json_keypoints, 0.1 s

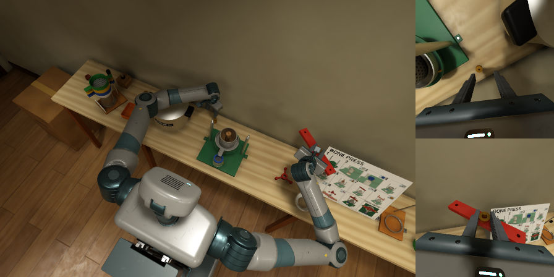R 657 -430 366, 82 -27 -50, -31 -95 0, 31. L 762 158 117, 17 2 -99, 35 93 7, 55. Base. Camera -35 -141 1411, 43 16 -89, 44 -90 5
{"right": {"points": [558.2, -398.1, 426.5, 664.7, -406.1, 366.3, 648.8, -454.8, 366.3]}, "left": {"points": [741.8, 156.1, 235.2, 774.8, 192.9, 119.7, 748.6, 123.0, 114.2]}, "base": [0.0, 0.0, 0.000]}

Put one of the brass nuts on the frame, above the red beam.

{"right": {"points": [557.6, -398.0, 427.4, 662.8, -410.8, 367.5, 650.1, -449.9, 367.6]}, "left": {"points": [755.6, 140.1, 200.5, 776.7, 175.1, 81.6, 763.4, 101.5, 81.1]}}
